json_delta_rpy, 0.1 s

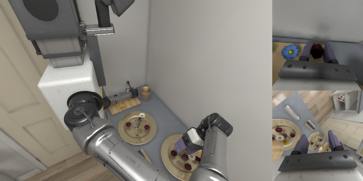R 413 -332 409, -58 2 -82, -81 11 58, 60. L 322 515 59, -15 87 -47, 98 17 0, 37. Base. Camera 151 -542 975, 17 73 -66, 97 -23 0

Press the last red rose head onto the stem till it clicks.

{"left": {"position": {"x": 0.0, "y": 0.0, "z": 3.0}, "grip": 0.39}}
